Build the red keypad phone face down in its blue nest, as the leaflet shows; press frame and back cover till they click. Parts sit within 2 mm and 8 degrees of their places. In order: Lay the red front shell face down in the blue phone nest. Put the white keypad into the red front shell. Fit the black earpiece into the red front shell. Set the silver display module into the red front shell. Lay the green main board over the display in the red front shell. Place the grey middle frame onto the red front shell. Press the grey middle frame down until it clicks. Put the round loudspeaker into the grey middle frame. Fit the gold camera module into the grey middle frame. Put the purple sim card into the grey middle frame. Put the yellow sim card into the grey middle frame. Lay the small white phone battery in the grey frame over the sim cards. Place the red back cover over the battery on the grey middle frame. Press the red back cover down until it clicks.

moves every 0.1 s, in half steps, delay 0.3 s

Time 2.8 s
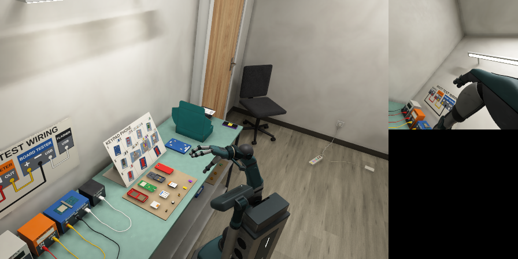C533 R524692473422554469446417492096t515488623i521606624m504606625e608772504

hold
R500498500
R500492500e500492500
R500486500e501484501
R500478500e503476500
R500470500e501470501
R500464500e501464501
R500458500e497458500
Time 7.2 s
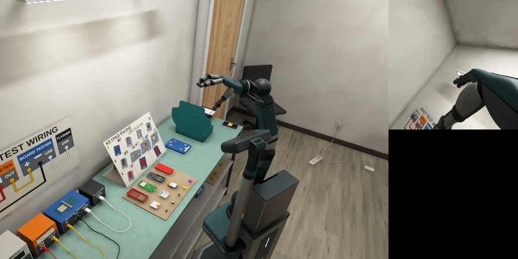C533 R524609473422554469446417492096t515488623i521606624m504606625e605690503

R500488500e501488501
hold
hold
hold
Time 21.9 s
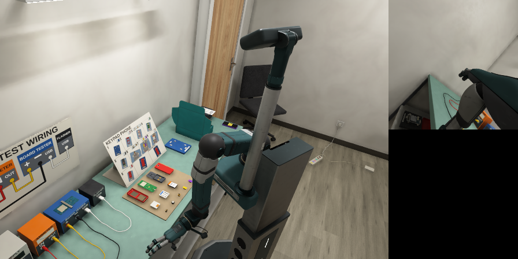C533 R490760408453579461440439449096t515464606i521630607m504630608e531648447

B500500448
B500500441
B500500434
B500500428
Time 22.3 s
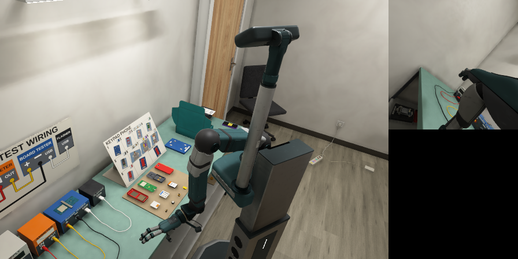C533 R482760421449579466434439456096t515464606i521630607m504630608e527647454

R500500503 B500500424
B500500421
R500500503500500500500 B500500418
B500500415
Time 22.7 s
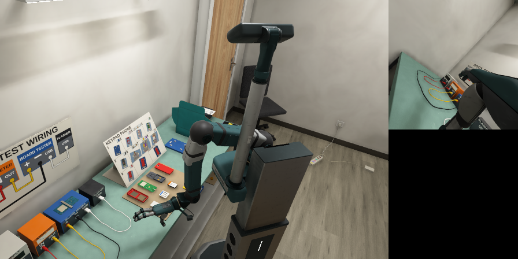C533 R471760445443579477427439470096t515464606i521630607m504630608e522648468

R500498500 B500500415
B500500415
B500500416
B500500418
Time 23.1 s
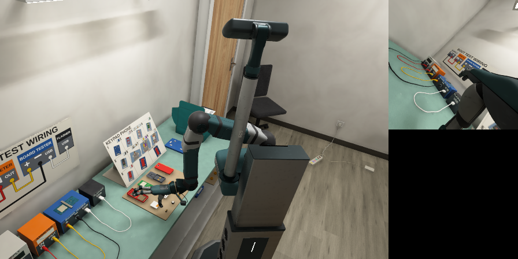C533 R465760478439579491422439488096t515464606i521630607m504630608e520648487

B500500423
B500500427
B500500432
B500500438
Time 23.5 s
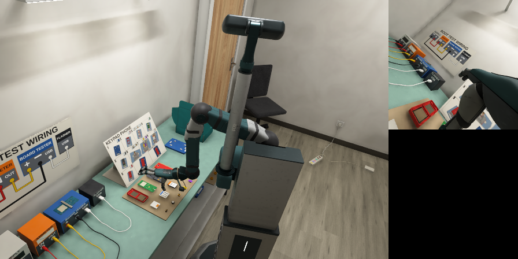C533 R467760510439579506421439507096t515464606i521630607m504630608e523647506

B500500445
B500500453
R501500499 B500500461
B500500469
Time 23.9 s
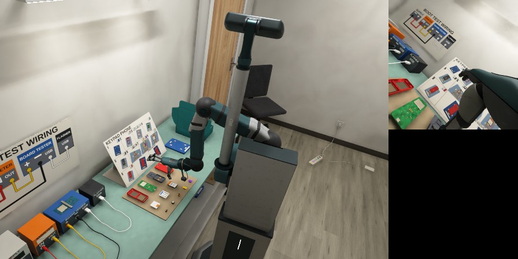C533 R474760536441579518424439522096t515464606i521630607m504630608e528647522

R499500499 B500500479
R499500499 B500500488
B497500496
B488500501
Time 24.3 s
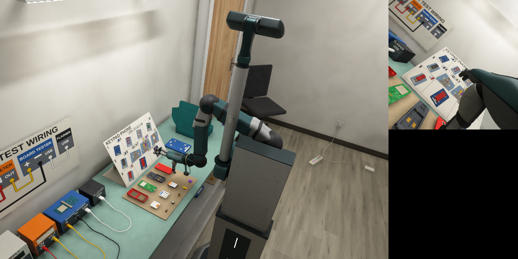C533 R480760549444579524427439530096t515464606i521630607m504630608e533647530

B473500503
B459500503
R497500494 B448500504
B441500505
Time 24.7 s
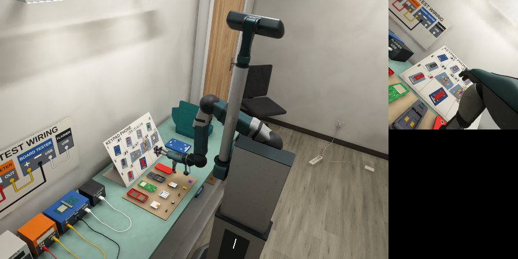C533 R480760548444579524427439531096t515464606i521630607m504630608e533648530

B435499514
B436499514
B443499513
B455500512
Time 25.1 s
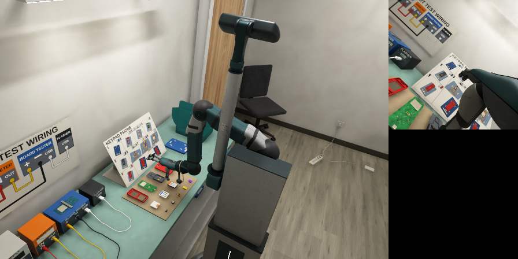C533 R470760530444579524428439531096t515464606i521630607m504630608e524648513

B470500512
B484500515
hold
hold
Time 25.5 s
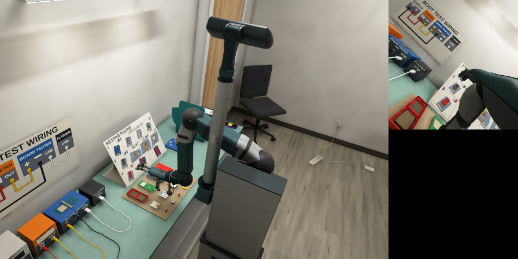C533 R460760511444579525427439531096t515464606i521630607m504630608e514648493

hold
hold
hold
hold
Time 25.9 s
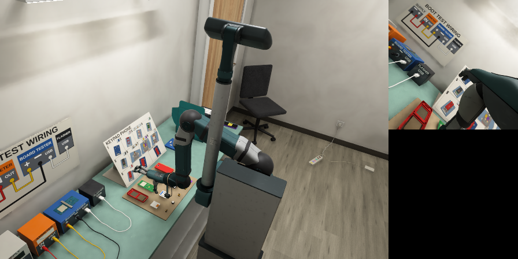C533 R458760506443579524427439530096t515464606i521630607m504630608e511648489

hold
hold
hold
hold
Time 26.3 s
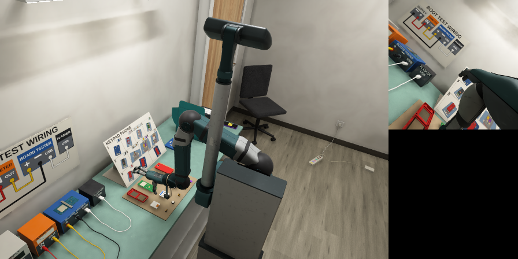C533 R457760505443579523427439529096t515464606i521630607m504630608e510648487

R499500501497500497500t500507506i500488509m500490509 B500500500
R496502504494502491500t500512510i500487510m500488510
R491502506490502484500m500489509
R487504507485502479500t500508506
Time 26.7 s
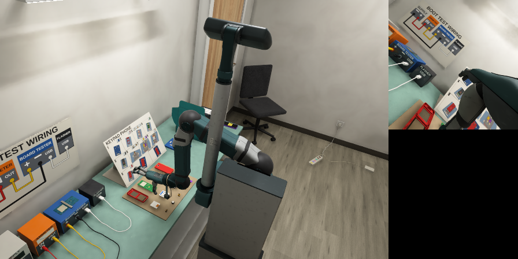C533 R457760505443579523426439529096t515464606i521630607m504630608e510648487

R486504508481504474500t500501501m500499500
R484504510481504471500t500508503i500491504m500495501
R483506511479506470500t500498498i500500501m500499500
R483506511479506470500t500500499i500501500m500500501
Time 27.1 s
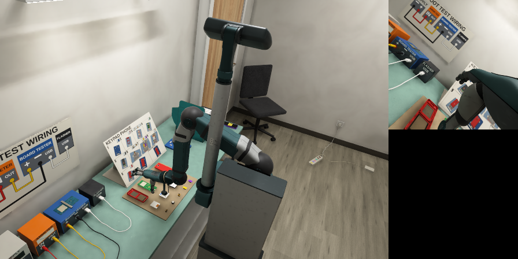C533 R455762506454587516420451535096t515476616i521617617m504618618e512643487

R483506511481506469500t500505502i500497501m500498501
R483506511481506469500t500518506i500487504m500493502
R484512510482506473500t500499500i500502499m500501500
R489518508486506477500
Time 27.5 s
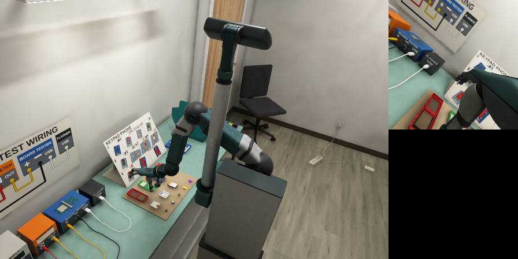C533 R452764507474596504414475544096t515477616i521616618m504617619e515636486

R494526506492504486500
R497530503
R500524500
R500514500
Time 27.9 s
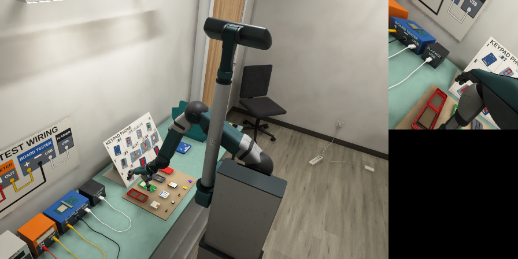C533 R450767509492599493413496549096t515479618i521615618m504617619e516636487

R500504500
hold
hold
hold
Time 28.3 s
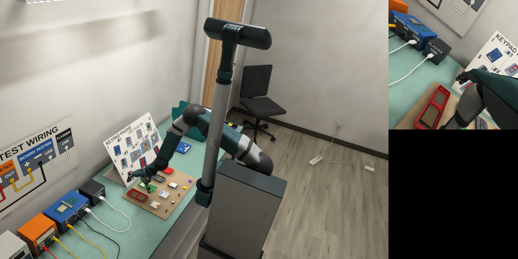C533 R450771509493599493413497550096t515477617i521617618m504617619e514640487

hold
R501500499500500500500
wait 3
R497510497
R496522493500498500500
R493536487
R493544484500498500500
R496540487500498500500
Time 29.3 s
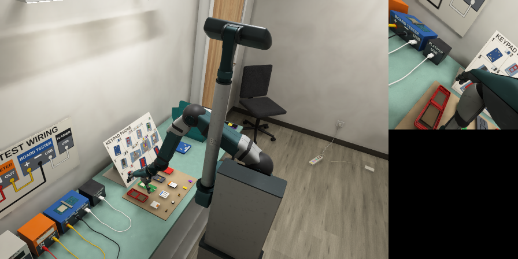C533 R450772509493599493413497550096t515477617i521617618m504617619e514640487

R497530491
R499522496
R501518499
R500512500
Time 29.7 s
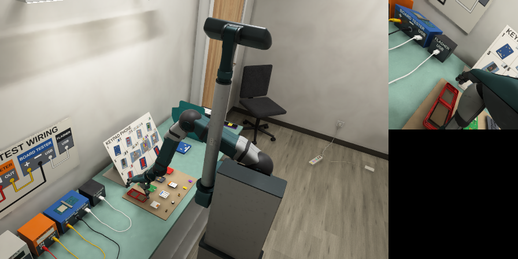C533 R448780506493599492412498548096t515477617i521617618m504617619e510647487

R500508500
R500504500
hold
Rt500503502i500493504m500494504
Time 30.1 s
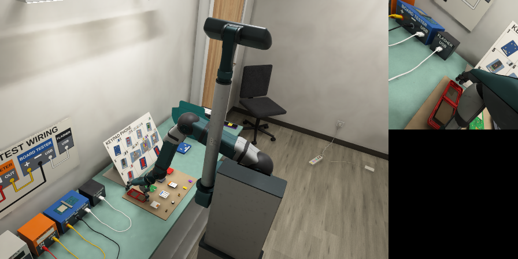C533 R448784505493599492412498548096t515477617i521617618m504617619e509651487

Rt500512506i500488507m500488506
Ri500488507m500487506
Rt500509505i500494504m500495503
Rt500498498i500497501m500501499
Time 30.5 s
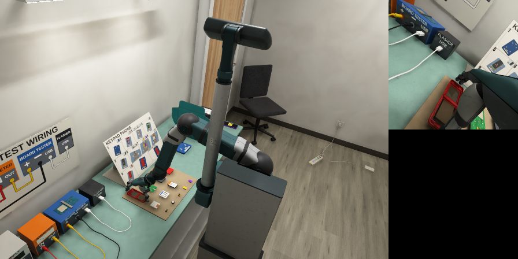C533 R448785505493599492412498548096t515477617i521616618m504617619e509651487

Rt500501499i500496501m500501499
Rt500501499
R501498499t500504501i500498500m500499500
R501492499t500503501
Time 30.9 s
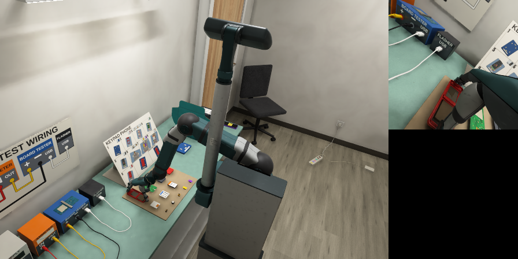C533 R448784506493599492412497548096t515481620i521610623m504610624e509651487

R501482499
R500476500
R500476500t500504501i500498501m500497501
R500478500t500503501
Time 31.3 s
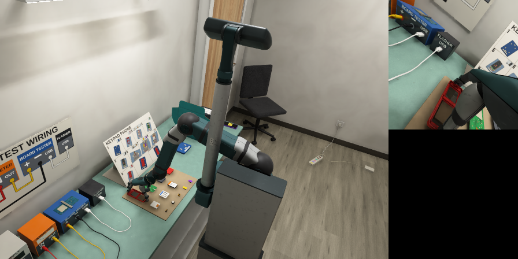C533 R448783505493599492412497548096t515480619i521607624m504609623e509650487

R500484500t500502502i500501500m500497502
Rt500506504m500497501
Rt500502502i500499500m500501500
R500500500500500500500t500503501i500498501m500499501
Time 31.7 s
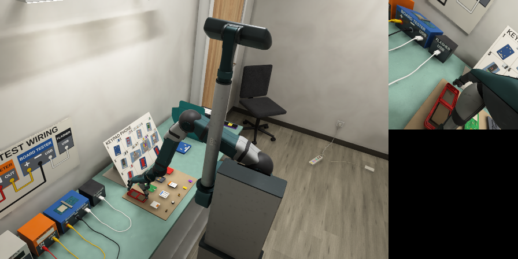C533 R448779505493599492412498548096t515484620i521602625m504607624e511646487

Rt500499500i500505498m500504499
R504496504t500491495i500519491m500511494
R508492511500502500500t497490495i500516492
R508490514500504500500t498491495
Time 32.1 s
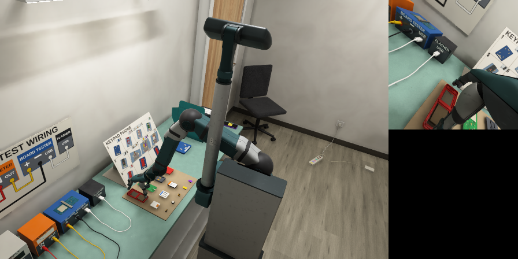C533 R448778506493599492412498548096t515487622i521600626m504606625e511645486

R507492510
R503496506
hold
R501500501t501501500
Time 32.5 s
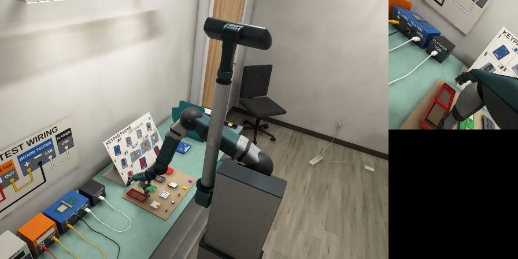C533 R449777507493599492413497549096t513477618i521616618m504616619e512644487

Rt502501500
hold
R497506497
R494516491501498501500
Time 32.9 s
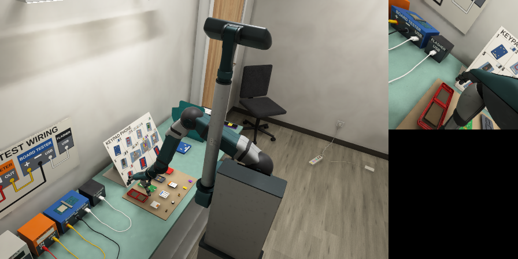C533 R450776508493599493413498549096t513476617i521617618m504617619e512644488

R493526487501496501500
R493528487
R494524491500498500500
R499522496
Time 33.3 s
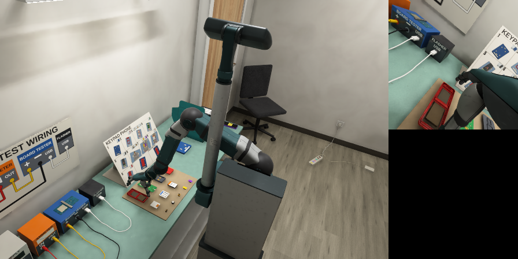C533 R449778507493599493413497549096t515477617i521617618m504617619e511645488

R501516499
R500510500
R500504500
hold
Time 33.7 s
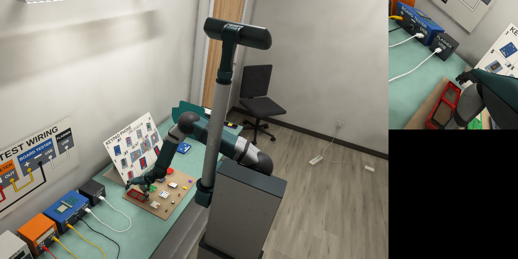C533 R448783506493599493412497547096t515477617i521617618m504617619e509650487

Ri500496502m500497502
Rt500511506i500487507m500488506
R500500500t500512506m500488506
Ri500494503m500490504
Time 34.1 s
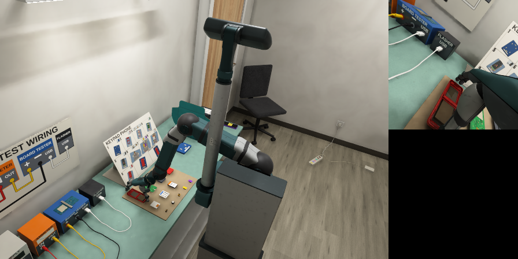C533 R448784506493599493412497547096t515477617i521617618m504617619e509651487

Rt500507502m500501499
Rt500510503i500496501m500501499
hold
R501496501t500508503m500498500
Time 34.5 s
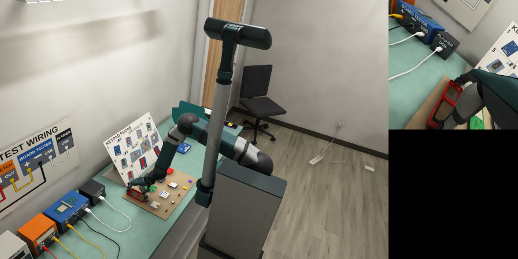C533 R448784506492599493412497547096t515481620i521609623m504609624e509651487

R501492501
R500484500
R500476500
R500474500
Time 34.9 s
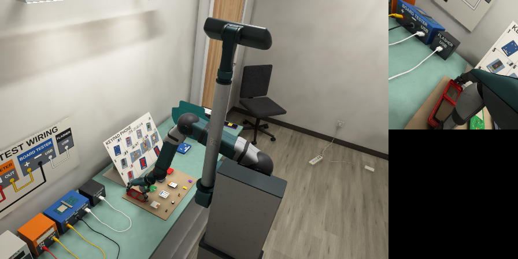C533 R448784506493599493412497547096t515483621i521611622m504611623e509651487

R500476500
R500484500
R500490500
R501496499
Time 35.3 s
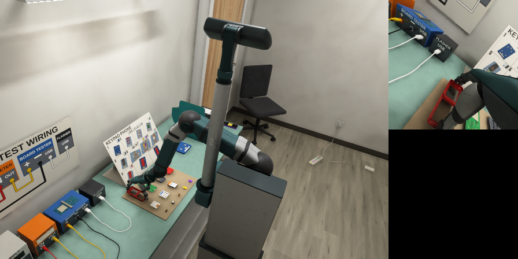C533 R448780506493599493412497547096t515483621i521611622m504611623e510647487

hold
Rt501506502
hold
R500498500
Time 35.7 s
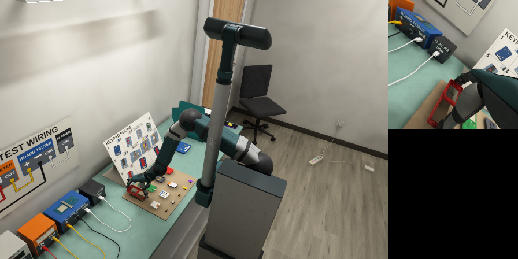C533 R448778506493599493412497547096t515483621i521611622m504611623e511645487

R499488501501500501500
R497474500503500506500
R494450500506500511500
R490426501505500517500
R489408503507500521500
R486398503508500523500
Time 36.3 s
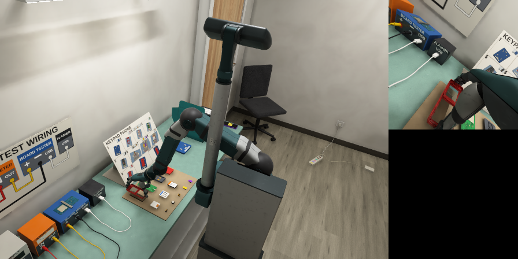C533 R448775506491599494412495547096t516483621i521611622m504611623e512643486

R484392501507500524500
R484392501507502524500
R486392503507500524500
R486392503508500526500t499506502i500494502
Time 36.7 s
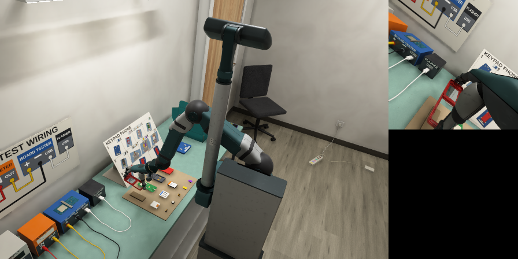C533 R445757507477597499414480547096t516483621i521611622m504611623e517632484

R483390503508500526500
R484392501507500524500
R486394503507500524500
R486398503507500524500
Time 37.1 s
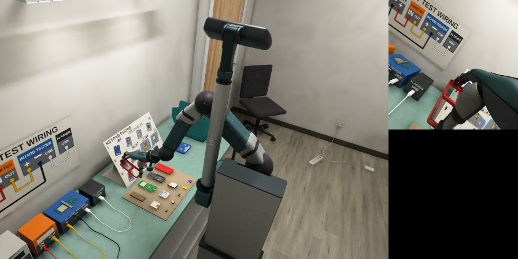C533 R441734507460592504419463546096t516482621i521610622m504611623e526619480

R486412503507500521500
R490430501505500517500
R493452501503500511500
R494470500501500507500
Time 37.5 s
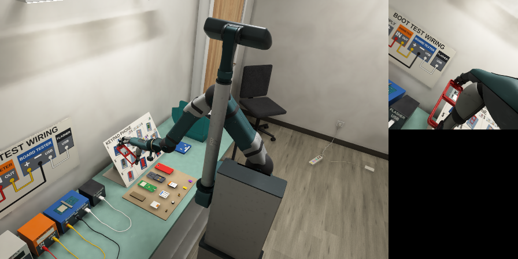C533 R437711508445583509427447543096t515482621i521610622m504611623e535610477

R497486500
R500494500501500501500
R500498500
hold
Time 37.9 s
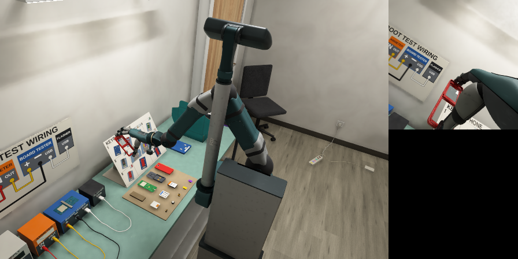C533 R435700508437577511433439542096t515482621i521610622m504611623e539607475

hold
B502500500
B508500500
B516500498
B525500495
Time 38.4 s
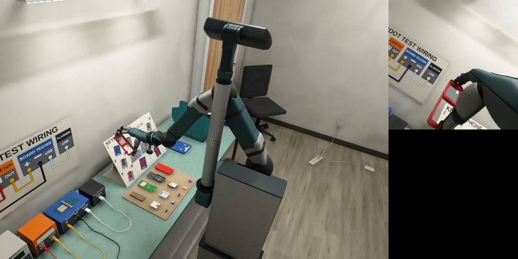C533 R435699508437577511433439542096t515482621i521610622m504611623e539607475

B534499490
B543499485
B552499482
B557499483
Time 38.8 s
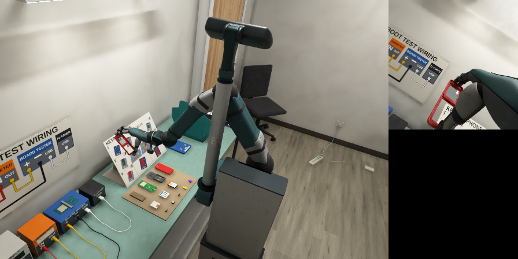C533 R436699509437577510432439540096t515482621i521610622m504611623e540607478

B561499483
B565499483
B568499483
B572499484
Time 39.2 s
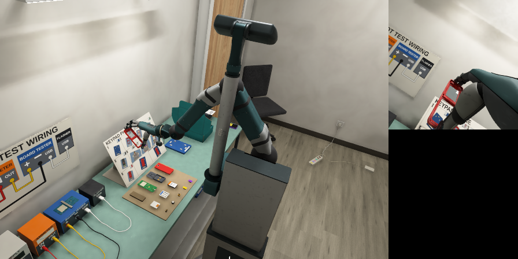C533 R445699527437577510432439541096t515482621i521610622m504611623e549607495

B574499485
B576499486
B575499487
Rt501507502i499494502m500497501 B574499492
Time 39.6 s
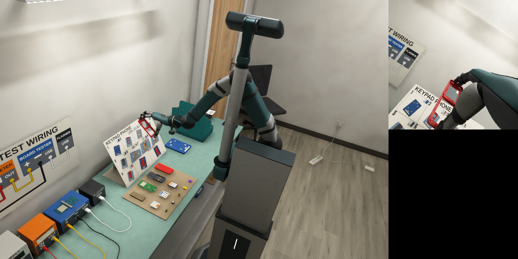C533 R459699553437577512433439542096t515482621i521610622m504611623e562607519

B572499494
B571499496
B570500497
B568500498
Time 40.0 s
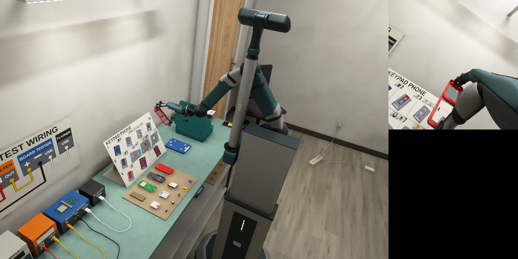C533 R476699586437577513434439544096t515482621i521610622m504611623e578607549

B564500497
B560499496
B556499496
B552500498
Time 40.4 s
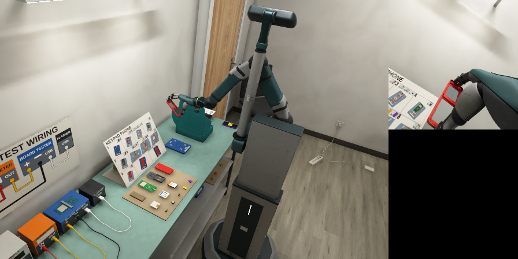C533 R491699613437577514435439544096t516482620i521610622m504610623e593607575

B545500500
B538500498
B531500498
B524500499
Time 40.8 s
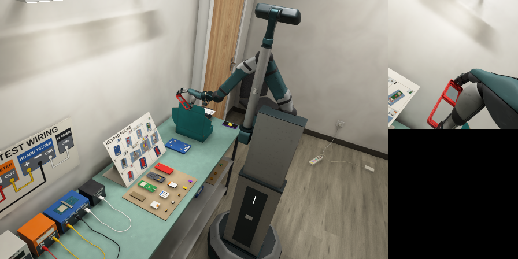C533 R504699635438577514435439545096t516482620i521610622m504610623e605607596

B517500499
B509500499
B503500505
B500500520
